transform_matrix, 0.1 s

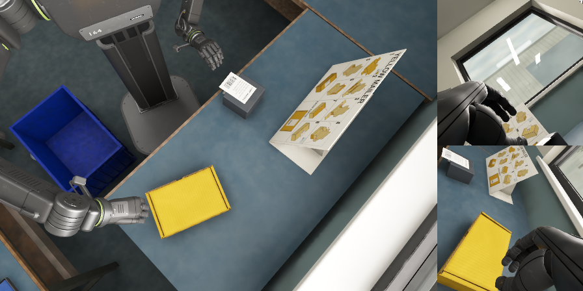R 574 -153 253, 2 -5 -100, 24 97 -4, 14, tips 13 26 105, 18 53 105, 3 53 105, -11 53 102, -23 55 92. L 200 241 115, 90 17 -40, -39 -6 -92, 30, tips 13 -18 105, 18 -61 105, 3 -61 105, -11 -61 102, -23 -63 92. Base. Camera 704 27 1045, -24 11 -96, 41 91 1
right matrix: -0.971 0.238 0.023 0.574 0.237 0.971 -0.045 -0.153 -0.033 -0.039 -0.999 0.253; gripper: 0.014; thumb: 0.013 0.026 0.105; index: 0.018 0.053 0.105; middle: 0.003 0.053 0.105; ring: -0.011 0.053 0.102; little: -0.023 0.055 0.092
left matrix: 0.177 -0.393 0.903 0.200 -0.984 -0.063 0.165 0.241 -0.008 -0.918 -0.398 0.115; gripper: 0.030; thumb: 0.013 -0.018 0.105; index: 0.018 -0.061 0.105; middle: 0.003 -0.061 0.105; ring: -0.011 -0.061 0.102; little: -0.023 -0.063 0.092
base: 0.000 0.000 0.000

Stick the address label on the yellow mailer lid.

right matrix: -0.971 0.239 0.024 0.575 0.238 0.970 -0.048 -0.152 -0.035 -0.040 -0.999 0.253; index: 0.018 0.052 0.106
left matrix: 0.172 -0.400 0.900 0.220 -0.985 -0.068 0.158 0.250 -0.002 -0.914 -0.405 0.083; middle: 0.003 -0.060 0.105
